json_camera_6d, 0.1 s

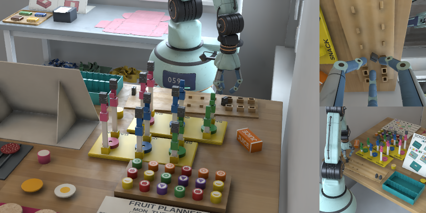R 244 -66 1833, -1 89 46, 72 -31 62, 33, tips 0 -25 146, 21 13 146, -21 12 147. Base. Camera 862, 1 -89 -46
{"arm": {"position": [0.244, -0.066, 1.833], "rotation": [-0.697, -0.336, 0.633, 0.717, -0.312, 0.624], "gripper": 0.033, "thumb": [0.000, -0.025, 0.146], "index": [0.021, 0.013, 0.146], "middle": [-0.021, 0.012, 0.147]}, "base": [0.000, 0.000, 0.000]}

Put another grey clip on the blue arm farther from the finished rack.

{"arm": {"position": [0.245, -0.058, 1.839], "rotation": [-0.697, -0.335, 0.634, 0.717, -0.316, 0.621], "gripper": 0.034, "thumb": [0.000, -0.024, 0.146], "index": [0.022, 0.013, 0.147], "middle": [-0.021, 0.012, 0.147]}, "base": [0.000, 0.000, 0.000]}
